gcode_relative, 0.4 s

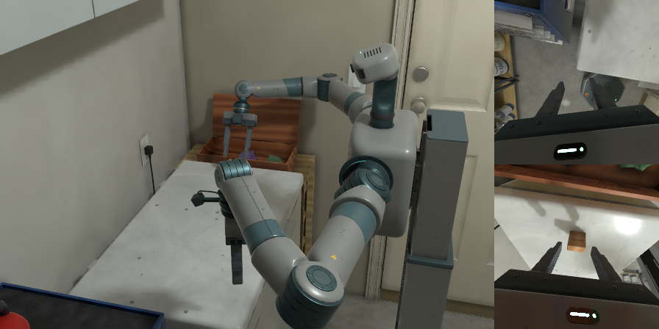R 615 -402 932, 0 48 -88, -100 1 0, 74. L 342 423 1043, 0 0 -100, 33 -94 0, 63. Base. Camera 5 1402 1854, 27 -85 -45, -96 -29 -2

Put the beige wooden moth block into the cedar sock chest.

T1 G91 G1 X-1.7 Y15.8 Z-28.2 A0.0 B0.0 C-0.5 S73.8
